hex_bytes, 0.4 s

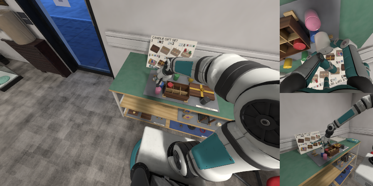R 159 538 508, -5 88 47, -9 -47 88, 158, tips 0 29 106, 28 -9 147, 69 96 129, -69 95 129, -30 -9 148. Base. Camera 697, 0 83 56, 100 0 0

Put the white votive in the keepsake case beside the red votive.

3BA74179A8017F6807000800800800800800800800800800800800800800800800800800800
